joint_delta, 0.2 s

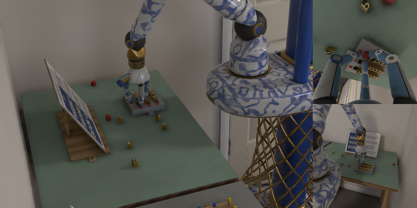R joints -7 42 -31 118 36 28 41, 439 -145 51, -1 -7 -100, -1 -100 7, 25, tips 0 -20 146, 18 10 147, -18 11 146. Torso joints 578. Base. Camera 874 1479 990, -26 -83 -50, -95 32 -5

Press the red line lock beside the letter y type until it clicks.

R443506453511475475542501t500500500i500500500m499500500
